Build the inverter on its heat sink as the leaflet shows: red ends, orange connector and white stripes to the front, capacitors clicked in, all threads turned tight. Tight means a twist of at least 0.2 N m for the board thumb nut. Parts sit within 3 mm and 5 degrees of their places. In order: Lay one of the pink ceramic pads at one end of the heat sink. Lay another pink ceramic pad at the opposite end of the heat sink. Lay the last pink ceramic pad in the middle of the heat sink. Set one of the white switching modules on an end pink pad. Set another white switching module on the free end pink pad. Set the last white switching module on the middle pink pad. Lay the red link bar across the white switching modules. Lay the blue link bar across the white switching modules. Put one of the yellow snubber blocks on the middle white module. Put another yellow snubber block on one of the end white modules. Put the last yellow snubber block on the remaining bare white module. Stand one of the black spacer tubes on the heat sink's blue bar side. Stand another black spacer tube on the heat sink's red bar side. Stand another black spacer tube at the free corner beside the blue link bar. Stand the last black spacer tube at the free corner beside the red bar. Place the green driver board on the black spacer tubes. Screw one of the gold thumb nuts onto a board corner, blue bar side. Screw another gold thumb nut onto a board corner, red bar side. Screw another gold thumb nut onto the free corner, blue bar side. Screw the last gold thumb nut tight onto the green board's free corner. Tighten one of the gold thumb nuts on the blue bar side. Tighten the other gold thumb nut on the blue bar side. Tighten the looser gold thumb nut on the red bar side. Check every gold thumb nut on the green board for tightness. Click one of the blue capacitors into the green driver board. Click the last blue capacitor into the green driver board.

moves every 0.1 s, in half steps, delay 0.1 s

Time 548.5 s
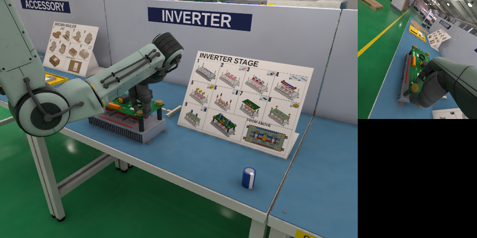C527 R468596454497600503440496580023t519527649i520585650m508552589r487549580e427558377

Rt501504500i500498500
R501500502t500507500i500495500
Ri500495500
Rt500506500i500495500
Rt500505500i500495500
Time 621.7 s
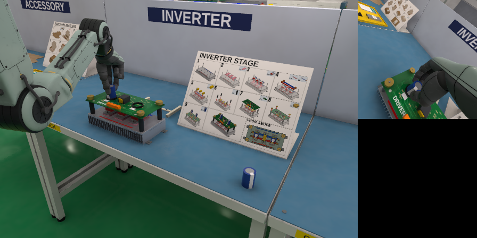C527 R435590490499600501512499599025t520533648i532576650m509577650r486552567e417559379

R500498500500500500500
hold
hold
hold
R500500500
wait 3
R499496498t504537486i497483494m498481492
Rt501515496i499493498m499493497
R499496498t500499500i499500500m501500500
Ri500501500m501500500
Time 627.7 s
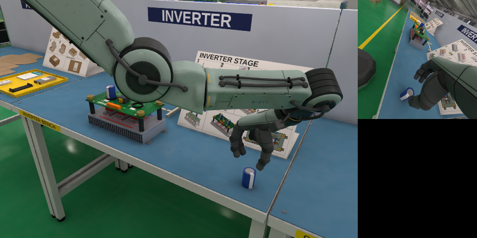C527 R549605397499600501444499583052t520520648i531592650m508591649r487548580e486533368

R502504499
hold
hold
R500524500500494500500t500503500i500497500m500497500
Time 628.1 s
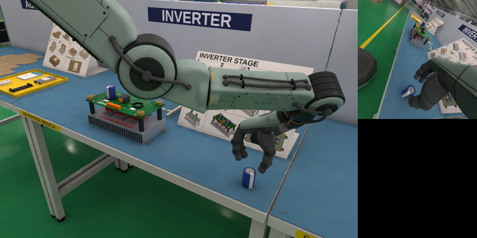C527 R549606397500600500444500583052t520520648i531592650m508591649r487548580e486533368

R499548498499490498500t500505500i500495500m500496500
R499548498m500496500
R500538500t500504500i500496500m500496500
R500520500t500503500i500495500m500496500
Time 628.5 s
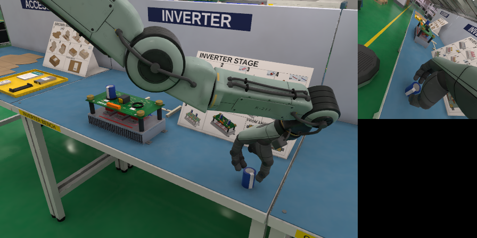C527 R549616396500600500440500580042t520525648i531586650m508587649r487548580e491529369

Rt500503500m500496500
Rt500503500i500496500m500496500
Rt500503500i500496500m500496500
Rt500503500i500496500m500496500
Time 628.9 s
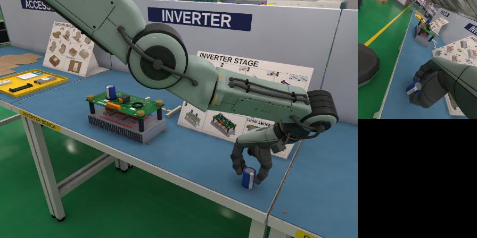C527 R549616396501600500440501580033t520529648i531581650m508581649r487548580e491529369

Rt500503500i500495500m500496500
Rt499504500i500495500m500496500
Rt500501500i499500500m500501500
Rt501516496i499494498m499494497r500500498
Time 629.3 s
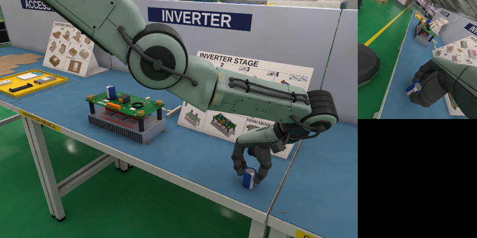C527 R549616396501600500440501580030t519529649i531577650m508579650r487548580e491529369

Rt503531490i498486495m499487494r500500496
R500498500t505541484i497480493m499481492
R498486501t505539485i497480493r500500496
R494472505500502500500i497479493m499480492r500500497
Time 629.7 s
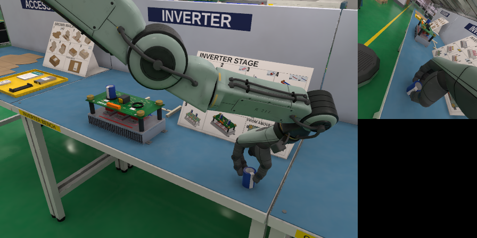C527 R549615396500600500440501580025t520533648i531577650m508578649r487548575e490530369

R485468514500506500500t505539484r500500497
R474468522500510500500r500501497
R465466529500514500500
R458464534501518502500i497479492r500501497
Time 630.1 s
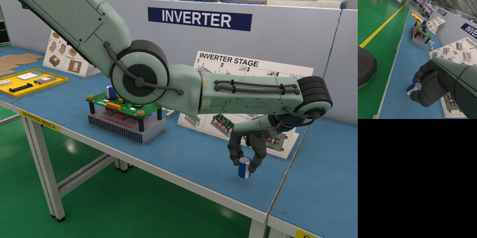C527 R544607401501600500446501584025t520533648i531577650m507578649r487549571e479539369

R453464538501520502500
R449462542500520500500r500501498
R447460546500522500500
R442456549501526502500r500502498
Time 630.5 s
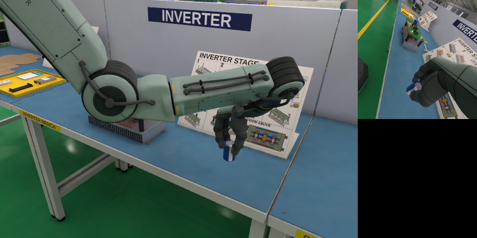C527 R533599410501600499460501592025t520533648i532576650m507578649r487550569e464548371

R437454553501526502500
R437454553501526502500
R444456548501524502500
R455466540501520502500
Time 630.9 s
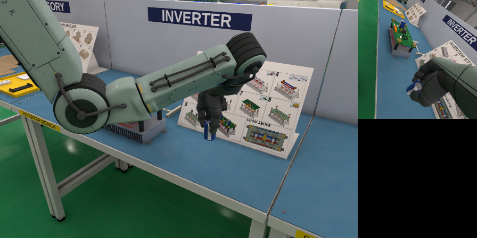C527 R519588421501600499479501598025t520533648i532576650m507578649r487552567e450554372

R469478526501514502500
R487490512
hold
hold
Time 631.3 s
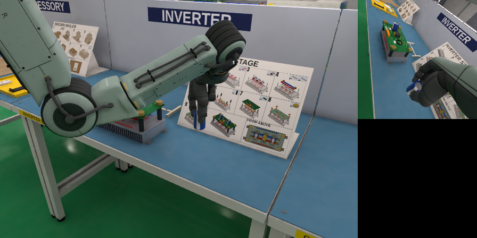C527 R515586425500600500485500599025t520533648i532576650m507578649r487552567e447555372

hold
hold
hold
B501500506
B504500519
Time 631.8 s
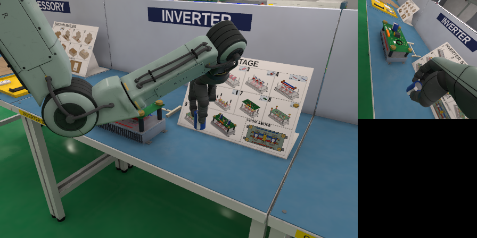C527 R515586425500600500485500599025t520533648i532576650m507578649r487552567e447555372

R498500501 B508500535
B511500545
B511500549
R499500503 B510500547
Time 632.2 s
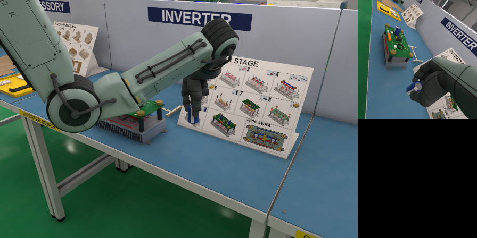C527 R509586439500600500474500597025t520533648i532576650m507578649r487552567e446555380

B509500539
B506500525
R501498497 B502500510
hold
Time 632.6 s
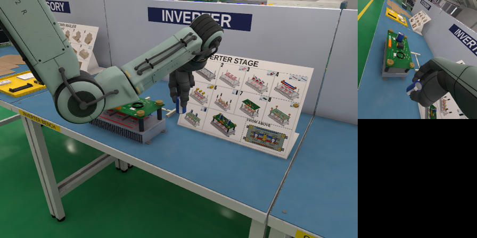C527 R501586452500600500465500594025t520533648i532576650m507578649r487552567e445555386

Ri496478492
hold
hold
R495500504500502500500
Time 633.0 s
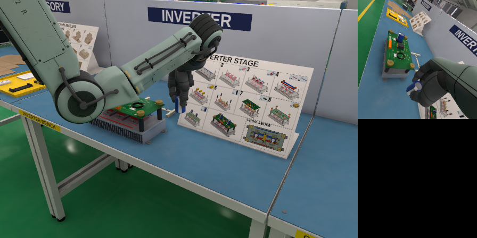C527 R501585452500600500465500594024t520533648i532576650m507578649r487552567e445555386

R475500514500510500500
R450498526500518500500
R423498538500526500500
R409498547500532500500
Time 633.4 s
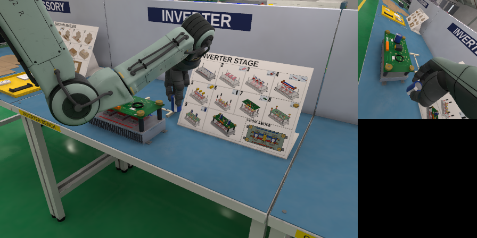C527 R494585456500600500474500597024t519533648i532576650m507578649r487552567e436558383

R407500550500534500500
R410500549502534499500
R418500543502530499500
R429500538503526501500
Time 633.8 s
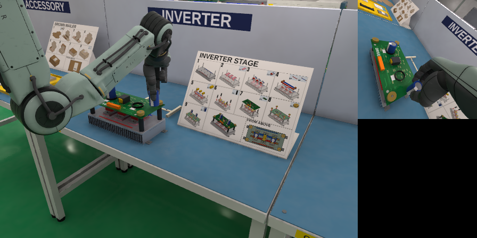C527 R473585467500600499500501600024t520533648i532576650m507578649r487552567e424560377

R446504530503520501500
R461510521503514501500
R481508511
R495502503500502500500
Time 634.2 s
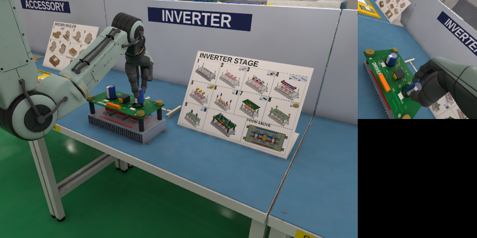C527 R463587473500600500514500599024t520533648i532576650m507578649r487552567e420560374

hold
hold
hold
R500500496501500502500
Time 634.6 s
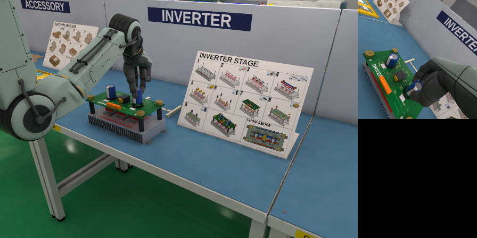C527 R462587473500600500514500599024t520533648i532576650m507578649r487552567e420560374

R499502494502502504500
R499504494
R499508498
R500510500
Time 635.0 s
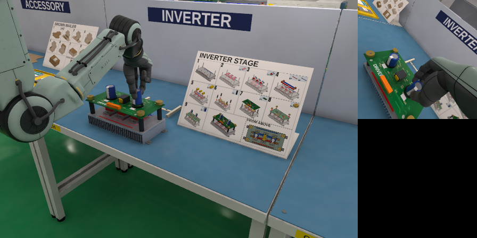C527 R462588472499600501515499599024t520533648i532576650m507578649r487552567e419560373

R500510500
R500510500
R500508500i495477491m500480491
hold
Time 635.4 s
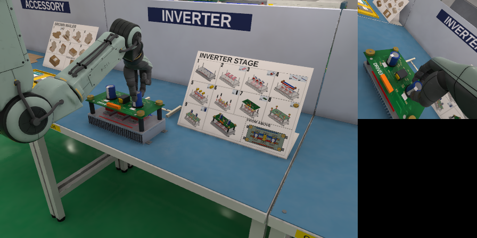C527 R462590472499600501515499599025t520533648i531577650m507578649r487552567e419560372

R499502498
hold
hold
R500506500499498503500t506541483i497476491m500479491
R500510500499496503500
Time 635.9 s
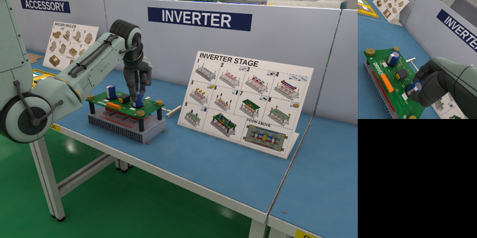C527 R462590472499600501515499599025t520533648i530577650m507578649r487552567e419560372

R500516500t506542482
R499520498
R499524498t505543482i497478492
R500530500
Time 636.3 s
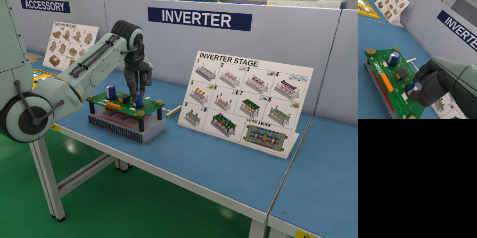C527 R462590472498600502513499599025t520533648i531577650m509578649r487552567e419560372

R499534498
R499538498
hold
R499534498
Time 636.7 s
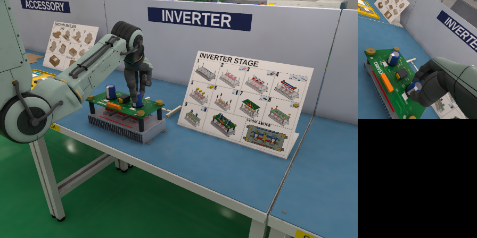C527 R462591472498600502513498599025t520533648i531576650m509577649r487552567e419560372

R499526498
R499516498
R499506498
R499496498
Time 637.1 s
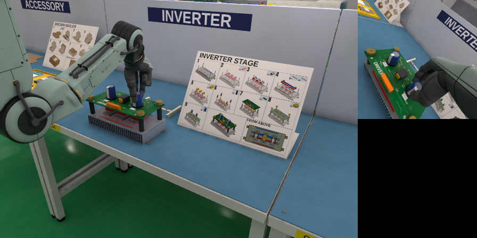C527 R462590472498600501513499599025t520533648i531576650m509578649r487552567e419560372

R499496498
hold
hold
Rt502523493i498488497m499489496
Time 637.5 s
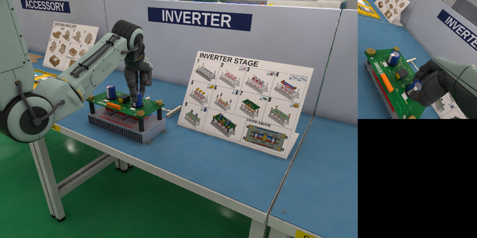C527 R462590472498600501513499599025t520533648i531577650m509578649r487552567e419560372

Rt500499500i500499500m500499500
Ri500501500m500501500
hold
Rt500500499
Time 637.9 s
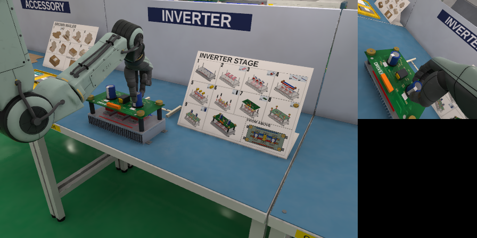C527 R462590472498600501513500599030t520531648i532579650m509581650r487552567e419560373

Rt500499500i499500500m500500499
Rt500495500i499504499m500504499r500500501
Rt500493500i499508499m500508499r500498506
Rt499491500i499512499m500512500r500497508
Rt499491500i500511500m500511500r500497508
Rt500491501i500510501m500510501r500499506
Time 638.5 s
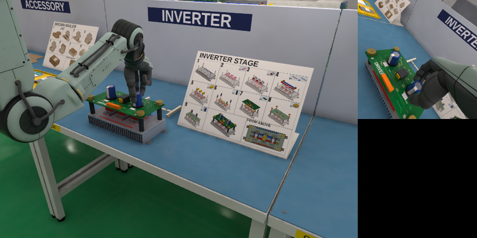C527 R462590472498600501513500599049t520523648i530590649m509591649r487549574e419560373

R500494500t500490501i500509501m500509501r500500504
R500468500t500491500i500509500m500508500
R499440498500504500500r500500501
R494422492500518500500
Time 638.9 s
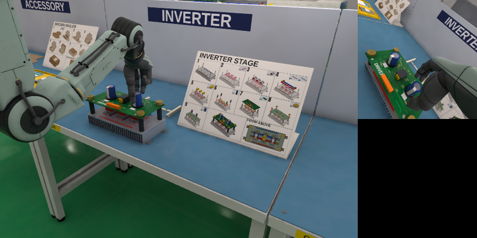C527 R462585472498600501514499599072t519511649i530602650m509602650r487548579e421560374

R488418484498534501500
R485428478498542501500t500499500
R485440478500542500500
R487454482500536500500
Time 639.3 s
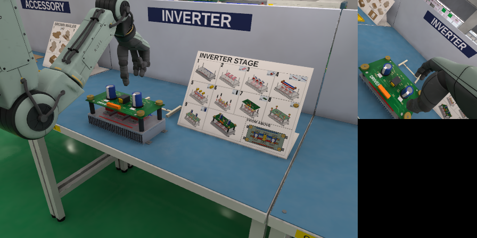C527 R460568468498600501539500592075t519509649i531604650m509604649r487548579e420560375

R491468486498528501500
R495484494498516501500
hold
hold
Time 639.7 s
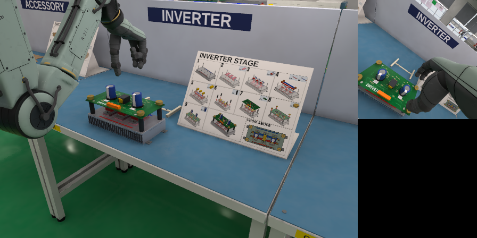C527 R458562465498600502554500584076t519509649i531604650m509604649r487548579e420560375

hold
hold
hold
hold
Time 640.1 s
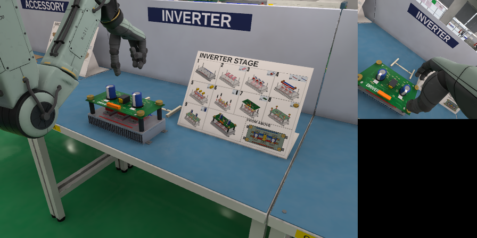C527 R458562466498600502554500584076t519509649i531604650m509604649r487548579e420560376

hold
hold
hold
hold
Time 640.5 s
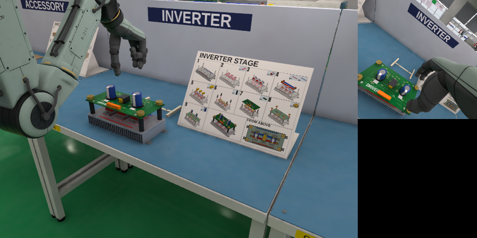C527 R458562466498600501554500584076t519509649i531604650m509604649r487548579e420560376

done
